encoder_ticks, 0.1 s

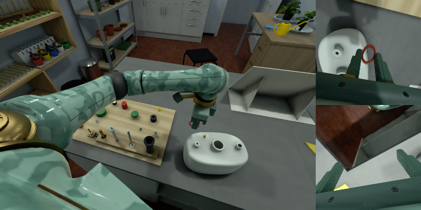R joints 87 78 -90 144 -132 104 -146, 305 -290 189, 0 0 -100, 0 100 0, 110. L joints 72 25 -69 99 113 -128 40, 475 101 163, 0 1 -100, 95 30 1, 26. Torso joints 312. Base. Head 35 47. Camera 141 45 597, 56 39 -74, 57 -82 0
3038,2933,1028,3683,543,3227,385,110,2870,2338,1259,3178,3336,594,2505,26,312,0,0,2048,2445,2587

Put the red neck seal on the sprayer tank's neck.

3037,2933,1028,3683,543,3226,385,110,2910,2254,1231,3151,3359,587,2537,24,313,0,0,2048,2446,2586
